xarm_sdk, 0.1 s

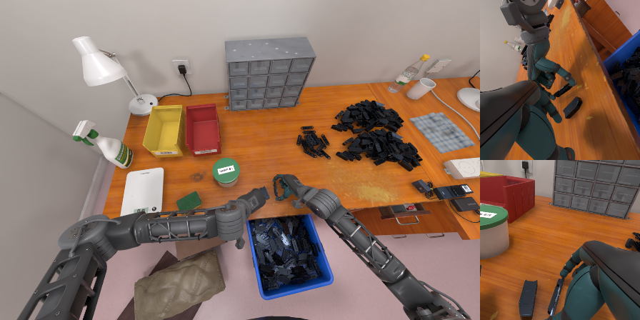R 402 -198 787, 4 44 -90, 100 -8 1, 47, tips 15 4 124, 15 88 125, 6 43 65, -10 41 57. L 361 -70 836, 36 12 -92, -29 96 1, 27, tips 15 -18 124, 15 -75 125, 6 -43 74, -10 -40 66. Base. Head -9 63. Camera 222 -9 1472, 45 -7 -89, -15 -99 0
right.set_servo_cartesian([401.9, -197.8, 787.1, 179.7, -26.2, 85.3])
right.set_gripper_position(416)
right.move_thumb(14.8, 3.8, 124.3)
right.move_index(15.1, 87.9, 125.1)
right.move_middle(6.5, 43.5, 65.1)
right.move_ring(-9.9, 41.1, 57.1)
left.set_servo_cartesian([361.1, -69.9, 836.1, 179.6, 22.5, -163.1])
left.set_gripper_position(236)
left.move_thumb(14.9, -17.8, 124.3)
left.move_index(15.2, -75.4, 125.4)
left.move_middle(6.3, -43.5, 73.8)
left.move_ring(-10.1, -40.2, 66.4)
base.move(0.0, 0.0, 0.0)
head.move(-8.5, 63.1)

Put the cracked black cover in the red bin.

right.set_servo_cartesian([418.3, -210.9, 819.7, 176.1, -24.4, 88.2])
right.set_gripper_position(285)
right.move_thumb(15.2, 14.2, 124.4)
right.move_index(15.8, 76.1, 125.0)
right.move_middle(6.5, 44.0, 63.4)
right.move_ring(-9.8, 41.1, 56.9)
left.set_servo_cartesian([368.7, -90.0, 830.8, 179.8, 22.9, -164.3])
left.move_thumb(15.0, -17.6, 124.1)
left.move_index(15.1, -75.7, 125.3)
left.move_middle(6.3, -43.5, 74.7)
left.move_ring(-10.1, -39.6, 66.0)
